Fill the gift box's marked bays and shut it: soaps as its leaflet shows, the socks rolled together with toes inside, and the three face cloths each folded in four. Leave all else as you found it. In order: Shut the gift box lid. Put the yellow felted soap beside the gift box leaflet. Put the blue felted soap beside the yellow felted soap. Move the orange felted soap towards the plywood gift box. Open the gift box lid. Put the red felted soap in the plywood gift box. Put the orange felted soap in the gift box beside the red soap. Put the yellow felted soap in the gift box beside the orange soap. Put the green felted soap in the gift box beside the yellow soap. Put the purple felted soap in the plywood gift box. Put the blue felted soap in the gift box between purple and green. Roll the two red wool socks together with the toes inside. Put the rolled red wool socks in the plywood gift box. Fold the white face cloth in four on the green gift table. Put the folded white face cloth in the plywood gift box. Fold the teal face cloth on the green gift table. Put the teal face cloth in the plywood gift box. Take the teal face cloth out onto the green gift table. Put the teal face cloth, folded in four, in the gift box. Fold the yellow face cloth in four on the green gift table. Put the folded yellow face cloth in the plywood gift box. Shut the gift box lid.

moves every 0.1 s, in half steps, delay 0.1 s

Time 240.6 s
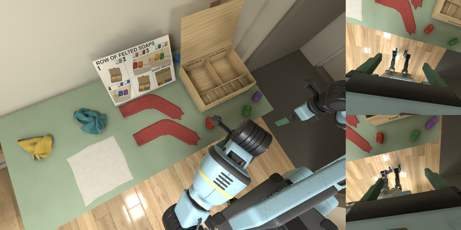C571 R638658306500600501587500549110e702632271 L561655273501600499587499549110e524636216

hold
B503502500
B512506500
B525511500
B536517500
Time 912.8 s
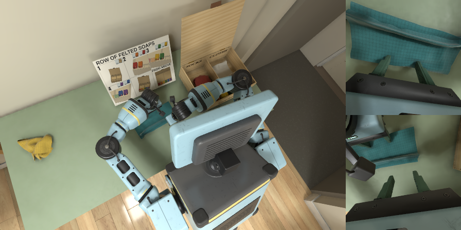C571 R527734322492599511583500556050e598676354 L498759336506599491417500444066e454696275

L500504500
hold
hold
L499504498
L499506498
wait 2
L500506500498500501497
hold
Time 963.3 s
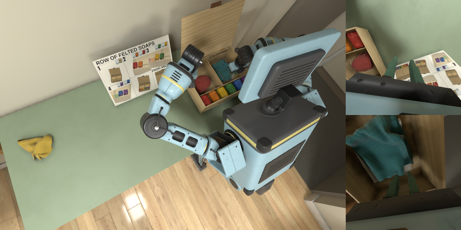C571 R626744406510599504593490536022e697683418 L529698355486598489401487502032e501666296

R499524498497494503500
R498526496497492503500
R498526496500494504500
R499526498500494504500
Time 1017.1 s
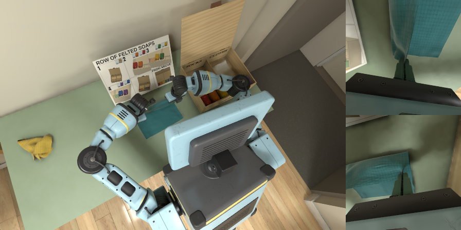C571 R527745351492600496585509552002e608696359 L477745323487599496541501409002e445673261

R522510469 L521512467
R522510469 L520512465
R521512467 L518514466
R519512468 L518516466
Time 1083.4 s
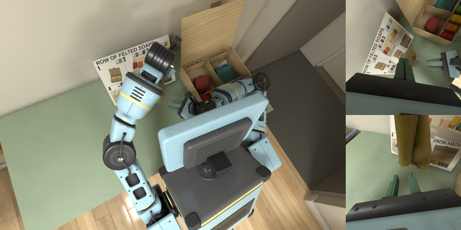C571 R521709335428560533542500591025e626685357 L507656356505589546564532430002e475642269

hold
hold
hold
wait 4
R506500504501492502500
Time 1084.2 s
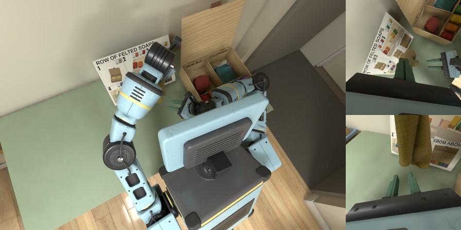C571 R521709335428560533542500591025e626685357 L507656356505589546564532430002e475642269

R515500509499482503500
R522498517498474501500
R524496520500468500500
R522498521501466502500
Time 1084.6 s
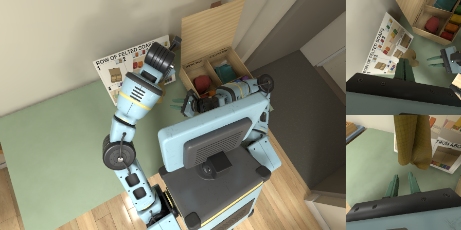C571 R523709336424560526533500594025e635687356 L507656356505589546564532430002e475642269

R520498522499468503500
R518498523501468502500
R514498522501466502500
R510498524501466502500e517508493
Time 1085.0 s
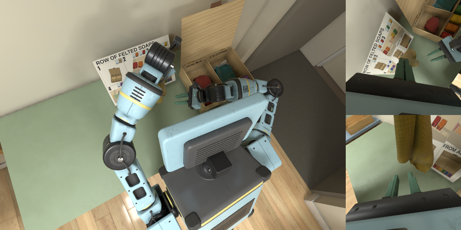C571 R528709341420559507509501600025e647690352 L507656356505589546564532430002e475642269

R509498527501466502500e507510497
R507500527501466502500e496514502
R503500529498466501500
R501500532498466501500
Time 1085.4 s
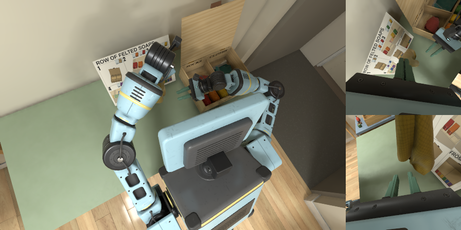C571 R531708347420558484480500598025e650693351 L507656356505589546564532430002e475642269

R498498531501468502500
R497500525501474502500
R497500519501482502500
hold
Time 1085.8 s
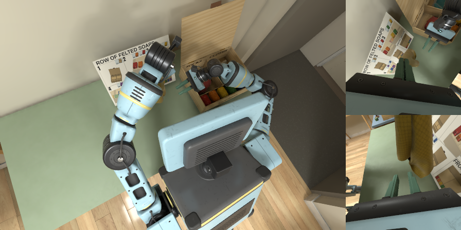C571 R531708353425557467460500592025e643697354 L507656356505589546564532430002e475642269

R499500503500498500500
hold
hold
R498480501498498505531
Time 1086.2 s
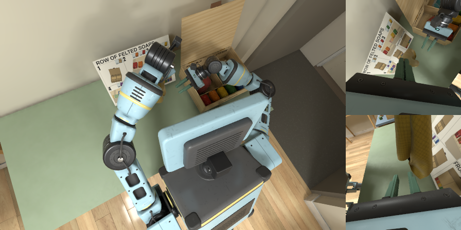C571 R530708355427557462454500589025e642698354 L507656356505589546564532430002e475642269

R494456502493498514500
R491436504489496520500e496496502
R489424505488494523500
R490418506486494523500
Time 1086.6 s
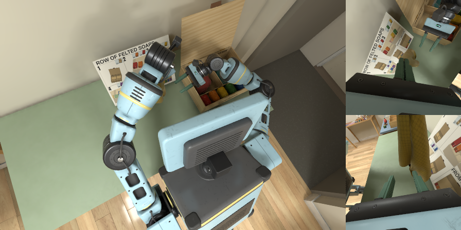C571 R530702356424550459453500588048e641697355 L507656356505589546564532430002e475642269

R490422506486496523500
R492438506488496518500
R495458504492496512500
R498478501497498508500
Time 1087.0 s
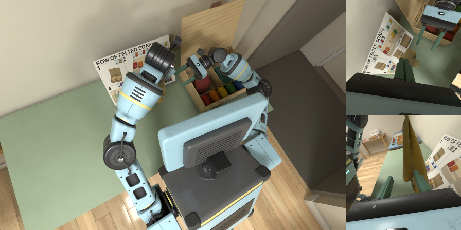C571 R527683357418531451449500586056e637698356 L507656356505589546564532430002e475642269

Re504494498
hold
R500500500
hold
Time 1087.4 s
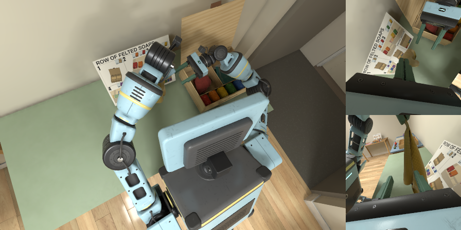C571 R527680357418528450448499585056e637697356 L507656356505589546564532430002e475642268

L500500500
hold
R494496500500496500495
R484488504498490501500
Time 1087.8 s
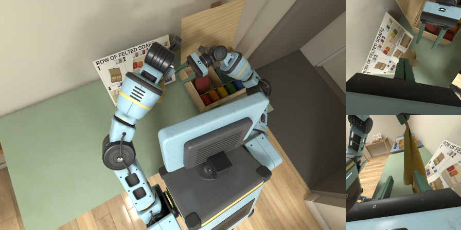C571 R527680357418528450448500585056e637697356 L507656356505589546564532430002e474642268

R473482509498482501495
R463478511498474501500
R459474511499472503495e395490507
R459470511499472503500e384490499
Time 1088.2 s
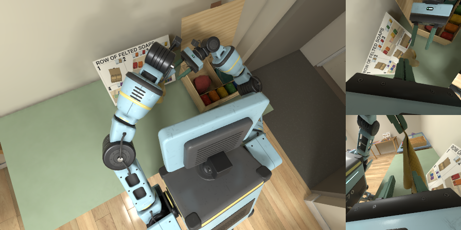C571 R521676359427526437435500576041e624696358 L507656356505589546564532430002e474642268

R465476510498474501495e398482489
R474482506498482501500e422476489
R484490504498490501495e453484492
Re477498497
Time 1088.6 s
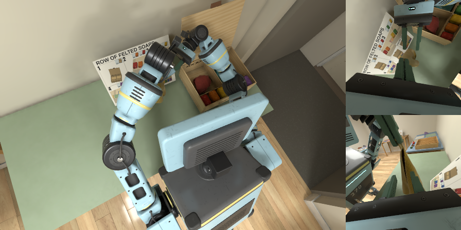C571 R514671361438525425423500564031e602692357 L507656356505589546564532430002e475642268

R499498503500500500495
R500500500
R500500500500500500495
R500500500
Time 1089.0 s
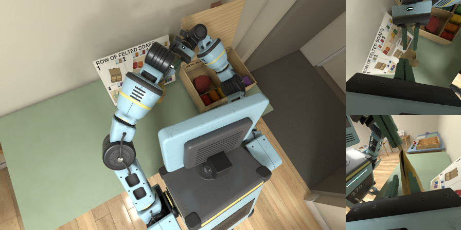C571 R514671361439524424422500563026e599692356 L507656356505589546564532430002e475642268

hold
hold
R499494498500500500495
R498486496
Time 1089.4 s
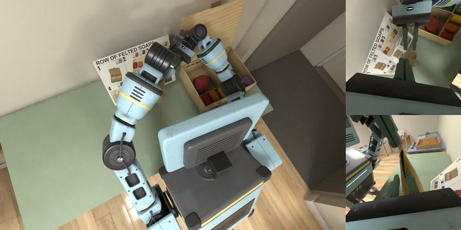C571 R514671361439524424422500563016e599692356 L507656356505589546564532430002e474642268

R495480493
R492478492
R491480489
R489484485501500502500
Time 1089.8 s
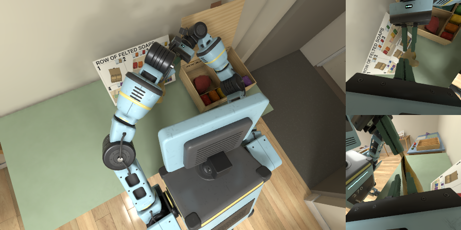C571 R513666360439524424422500563016e597689356 L507656356505589546564532430002e474642268

R485492480501500502497
R484498478e498502501
R484504478e503502501
R485506480
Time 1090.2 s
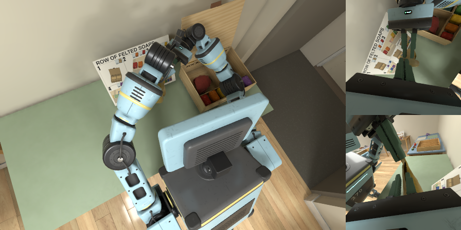C571 R509665356439524424422500563013e596689356 L507657356505589545564532430002e475642269

R489506485
R492506490
hold
hold
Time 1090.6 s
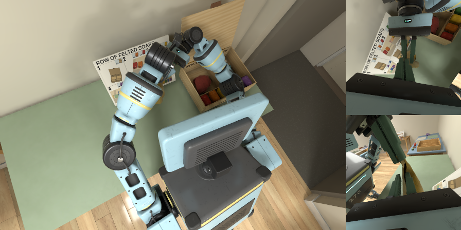C571 R507666353439524424422500563013e596690356 L507656356505589546564532430002e475642268

hold
hold
hold
hold
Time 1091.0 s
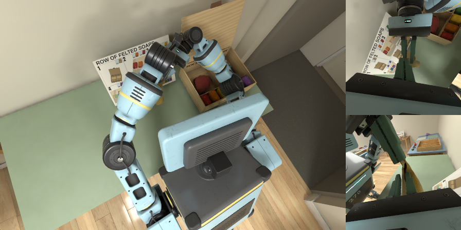C571 R507666353439524424422500563013e596690356 L507656356505589546564532430002e475642268

hold
hold
hold
hold
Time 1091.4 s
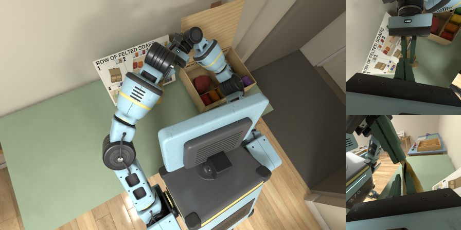C571 R507666353439524424422500563013e596690356 L507656356505589546564532430002e475642268

hold
hold
hold
hold
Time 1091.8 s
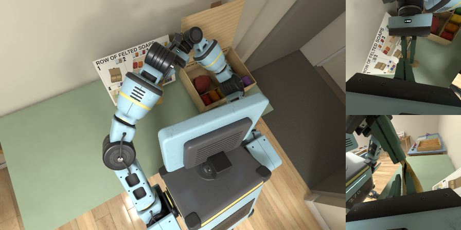C571 R507666353439524424422500563013e596690356 L507656356505589546564532430002e475642268

hold
hold
hold
hold
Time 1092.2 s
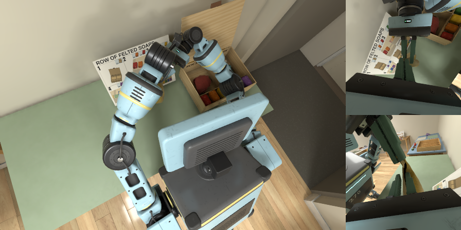C571 R507666353439524424422500563013e596690356 L507656356505589546564532430002e475642268

hold
hold
hold
hold
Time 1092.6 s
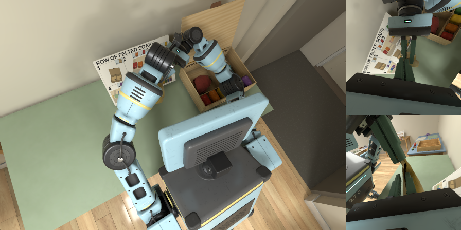C571 R507666353439524424422500563013e596690356 L507656356505589546564532430002e475642268

hold
hold
hold
hold
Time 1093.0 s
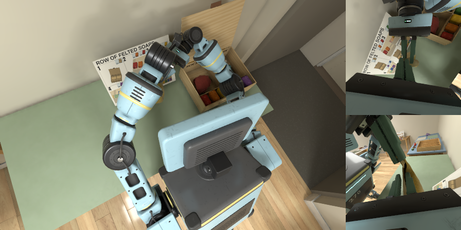C571 R507666353439524424422500563013e596690356 L507656356505589546564532430002e475642268

hold
hold
hold
hold
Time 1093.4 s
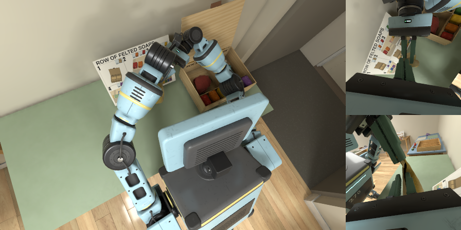C571 R507666353439524424422500563013e596690356 L507656356505589546564532430002e475642268

hold
hold
hold
hold
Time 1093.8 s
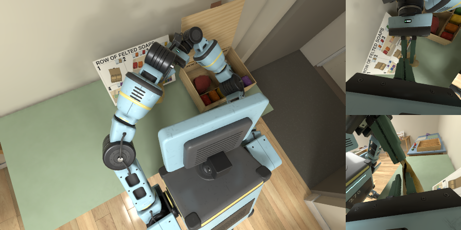C571 R507666353439524424422500563013e596690356 L507656356505589546564532430002e475642268

hold
hold
hold
hold
hold
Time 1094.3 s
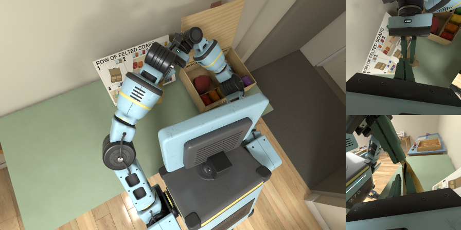C571 R507666353439524424422500563013e596690356 L507656356505589546564532430002e475642268

hold
hold
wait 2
R500508496500502500500
R503516492500504500500
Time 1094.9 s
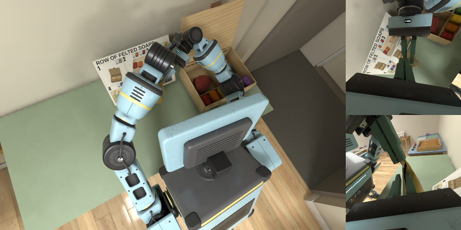C571 R507666353439524425422500563013e596690356 L507656356505589546564532430002e475642268

R506524493500506500500
R504530494500508500500
R502532495501510497500
R502532495501510497500
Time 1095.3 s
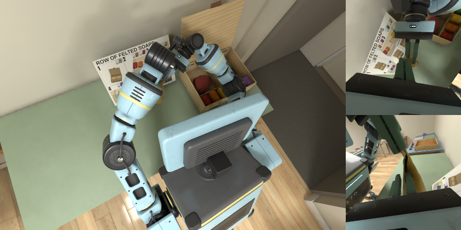C571 R508672351435524428426500567013e601695357 L507656356505589546564532430002e475642268

R500532496502508499500
R500534496502508499500e525520503
R500534496502508499500e529512503
R501534497501510497500e529518501
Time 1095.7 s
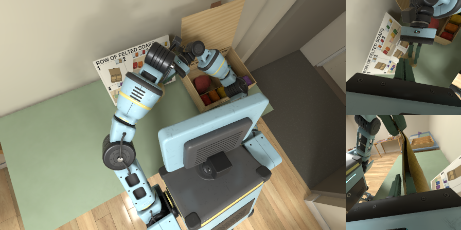C571 R508679350430526433431500572013e607700358 L507656356505589546564532430002e475642268

R500532496501510497500e526518500
R500532496502510499500
R500532496502510499500
R503532497501510497500
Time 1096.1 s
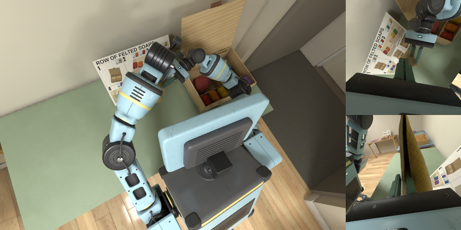C571 R508685349426527438436500577013e613704358 L507656356505589546564532430002e474642268

R503524497501508497500
R502516499502506499500
R499510498
hold
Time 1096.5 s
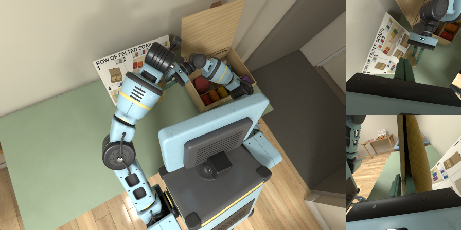C571 R508691349423529444441500581013e618707358 L507656356505589546564532430002e474642268

R500500500
hold
hold
hold
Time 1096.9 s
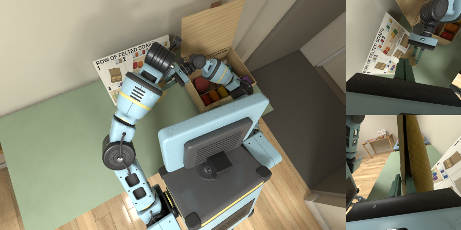C571 R508691349423529443441499581013e618707358 L507656356505589546564532430002e474642268

hold
hold
hold
hold
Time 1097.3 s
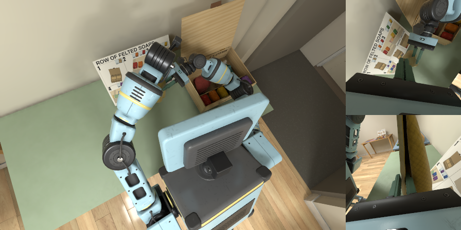C571 R508691349423529443441499581013e618707358 L507656356505589546564532430002e474642268

hold
hold
hold
hold
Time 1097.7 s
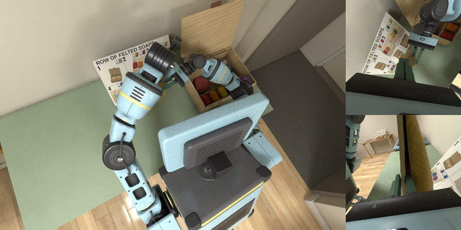C571 R508691349423529443441499581013e618707358 L507656356505589546564532430002e474642268

hold
hold
hold
hold
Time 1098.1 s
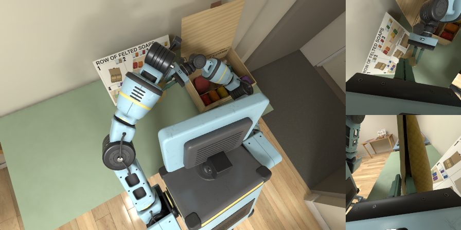C571 R508691349423529443441499581013e618707358 L507656356505589546564532430002e474642268

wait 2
R498506496499500498500
R498512494
R497518493502498499500
R498522490502498499500
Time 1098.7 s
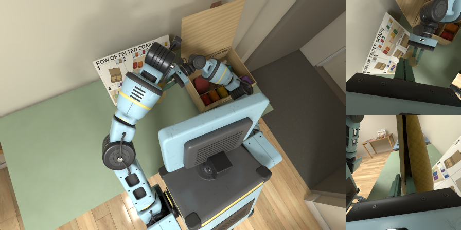C571 R508693348423529443441500581013e618707357 L507656356505589546564532430002e474642268

R498524490501498497500
R499526492
R501524491501500497500
R501524491503500497500e504502500
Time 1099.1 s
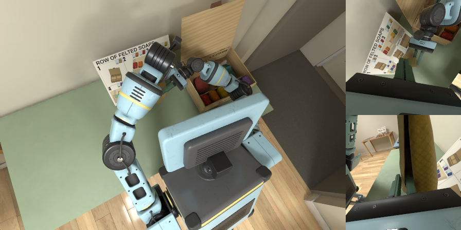C571 R507698346424531443440500580013e618710357 L507656356505589546564532430002e474642268

R499524492e506502500
R500524494502500499500
R502520495501500497500
R501514497
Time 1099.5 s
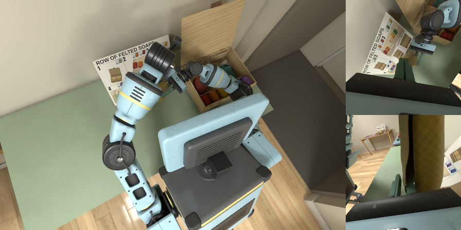C571 R507703344425533443440500580013e619711357 L507656356505589546564532430002e474642268

hold
R500502500
hold
hold
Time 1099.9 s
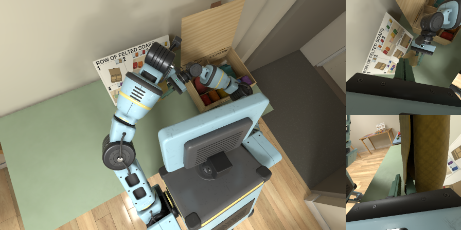C571 R507705344425534443440500580013e619712357 L507656356505589546564532430002e474642268

hold
hold
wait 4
R502504504
R505510507499498503500
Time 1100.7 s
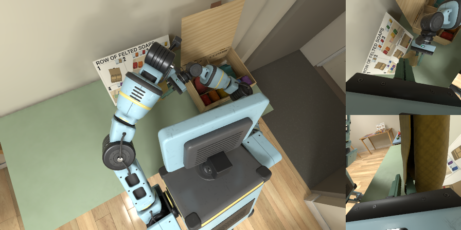C571 R507705344425534443440500580013e619712357 L507656356505589546564532430002e474642268

R510514509498498505500
R511516511496498506500
R511516511495498504500
R513518510495498504500
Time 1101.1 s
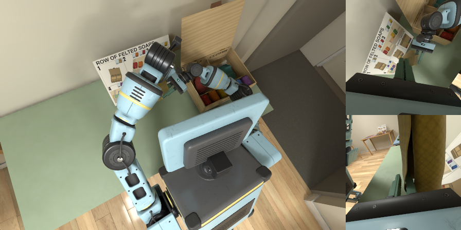C571 R509708346425531442439499579013e621715356 L507656356505589546564532430002e474642268

R514516512496498506500
R513514514496498506500
R509516511495498504500
R508516510
